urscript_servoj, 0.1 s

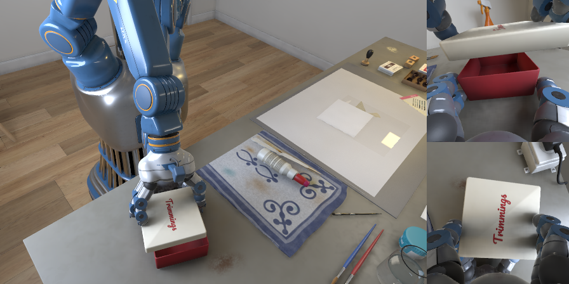R joints -31 44 -45 101 -12 17 120, 585 -245 106, 43 -23 -87, -38 -92 6, 104, tips 0 -62 116, 16 59 118, -15 71 117. L joints -47 81 -16 95 19 -63 81, 555 -221 28, 89 -42 -17, -44 -90 -7, 108, tips 0 68 117, 15 -65 118, -15 -61 118. Torso joints 66. Camera 855 -430 593, -49 53 -69, 68 73 8
servoj([-0.5440, 0.7736, -0.7767, 1.7579, -0.2009, 0.2981, 2.0977]) # right
rq_move(23) # right
set_thumb([0.000, -0.062, 0.116]) # right
set_index([0.016, 0.059, 0.118]) # right
set_middle([-0.015, 0.071, 0.117]) # right
servoj([-0.8267, 1.4223, -0.2721, 1.6560, 0.3387, -1.0991, 1.4143]) # left
rq_move(15) # left
set_thumb([0.000, 0.068, 0.117]) # left
set_index([0.015, -0.065, 0.118]) # left
set_middle([-0.015, -0.061, 0.118]) # left
set_torso([0.066])

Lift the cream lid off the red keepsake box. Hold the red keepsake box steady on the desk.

servoj([-0.4739, 0.6692, -0.7371, 1.8520, -0.2493, 0.2384, 1.9800]) # right
rq_move(56) # right
set_thumb([0.000, -0.037, 0.118]) # right
set_index([0.017, 0.034, 0.118]) # right
set_middle([-0.015, 0.048, 0.123]) # right
servoj([-0.8274, 1.4224, -0.2721, 1.6560, 0.3396, -1.0991, 1.4136]) # left
rq_move(47) # left
set_thumb([0.000, 0.066, 0.117]) # left
set_middle([-0.016, -0.057, 0.118]) # left
